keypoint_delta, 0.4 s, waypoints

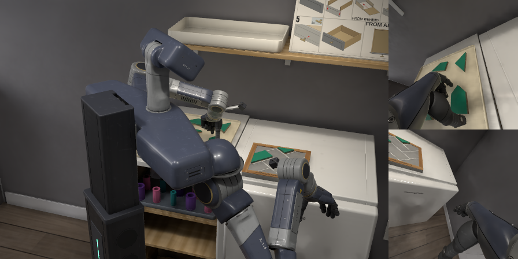R 349 861 1111, 0 100 0, 84 0 54, 96, tips 15 -12 123, 21 106 124, 4 106 125, -13 107 122, -28 104 102. L 91 922 1723, 1 100 0, 18 0 -98, 53, tips 15 0 125, 15 -93 126, 6 -44 74, -10 -40 66, -22 -39 60. Base. Camera 1808, 0 46 89, 100 -1 0

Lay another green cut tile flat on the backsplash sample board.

R500500500500500500500500500t500500500 L500515500499501504500501495t500500500i500500500m499500500r500500500l500500500 B500500500
